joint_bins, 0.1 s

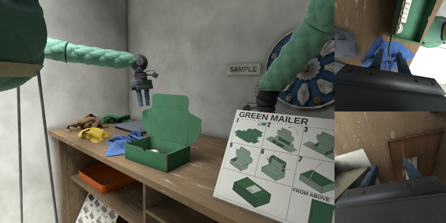R joints 79 75 -114 89 87 -54 -46, 640 -686 115, 0 1 -100, 88 -48 0, 69. L joints 74 13 -90 78 83 -76 -52, 809 -142 240, -8 -16 -98, -90 45 0, 36. Torso joints 935. Base. Camera -293 -523 379, 96 23 -15, 23 -97 1

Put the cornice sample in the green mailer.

123 125 130 115 135 129 116 161 128 128 128 128 128 128 128 84 128 128 128 128
